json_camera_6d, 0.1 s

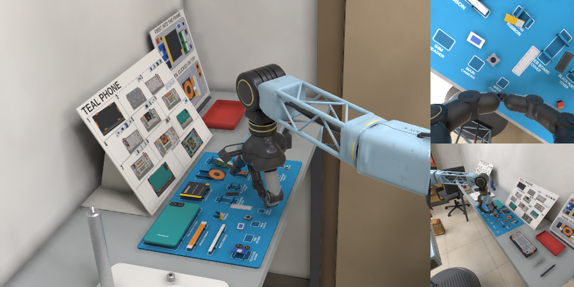R 111 124 1312, 6 86 51, -31 -47 83, 5, tips 0 -15 158, 30 121 160, 0 13 160, -30 119 162. Camera 759, -7 -88 -46
{"arm": {"position": [0.111, 0.124, 1.312], "rotation": [-0.950, 0.202, -0.237, -0.307, -0.469, 0.828], "gripper": 0.005, "thumb": [0.000, -0.015, 0.158], "index": [0.030, 0.121, 0.160], "middle": [0.000, 0.013, 0.160], "ring": [-0.030, 0.119, 0.162]}}

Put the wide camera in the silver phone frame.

{"arm": {"position": [0.117, 0.086, 1.349], "rotation": [-0.970, 0.182, -0.162, -0.233, -0.493, 0.838], "gripper": 0.003, "thumb": [0.000, -0.015, 0.157], "index": [0.030, 0.123, 0.159], "middle": [0.000, 0.011, 0.159], "ring": [-0.030, 0.122, 0.160]}}
